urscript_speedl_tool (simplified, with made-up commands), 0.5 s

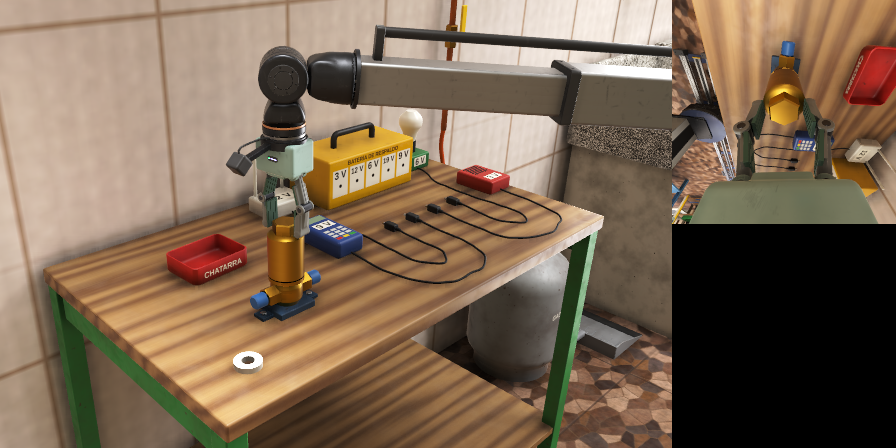R -70 451 981, 0 100 0, -80 0 60, 50. Camera 602, 1 42 91, 100 -2 0

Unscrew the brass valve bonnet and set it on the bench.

speedl(in_tool([0.000, 0.001, -0.001, 0.00, 0.00, 0.00]), a=5)
rq_move(255)
